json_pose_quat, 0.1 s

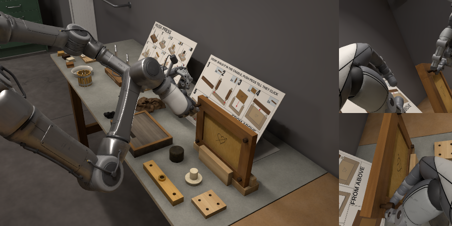R 695 -171 216, 76 31 -58, 0 -88 -47, 3, tips 16 37 134, 17 63 136, 7 49 68, -11 47 60. L 750 -30 196, 8 -86 -49, -29 45 -84, 9, tips 17 -33 122, 18 -69 124, 7 -47 80, -11 -43 71. Base. Camera 132 -954 791, 43 73 -53, 86 -51 0
{"right": {"position": [0.695, -0.171, 0.216], "rotation": [0.222, -0.882, 0.101, -0.404], "gripper": 0.003, "thumb": [0.016, 0.037, 0.134], "index": [0.017, 0.063, 0.136], "middle": [0.007, 0.049, 0.068], "ring": [-0.011, 0.047, 0.060]}, "left": {"position": [0.750, -0.030, 0.196], "rotation": [0.037, 0.146, -0.852, 0.501], "gripper": 0.009, "thumb": [0.017, -0.033, 0.122], "index": [0.018, -0.069, 0.124], "middle": [0.007, -0.047, 0.080], "ring": [-0.011, -0.043, 0.071]}, "base": [0.000, 0.000, 0.000]}

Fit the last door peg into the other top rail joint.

{"right": {"position": [0.697, -0.172, 0.217], "gripper": 0.000, "thumb": [0.016, 0.050, 0.130], "index": [0.019, 0.049, 0.131], "ring": [-0.011, 0.046, 0.061]}, "left": {"ring": [-0.011, -0.043, 0.070]}}
